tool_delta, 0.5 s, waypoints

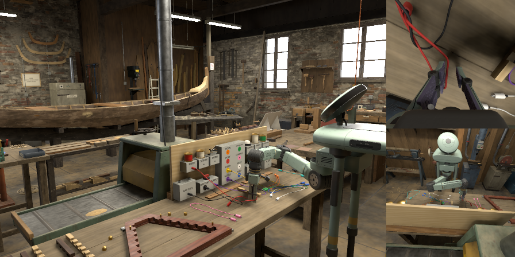R 326 659 1587, -5 100 2, 35 0 94, 24. Base. Camera 698, 0 16 99, 100 2 0

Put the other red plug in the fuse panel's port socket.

R505509417496511534521
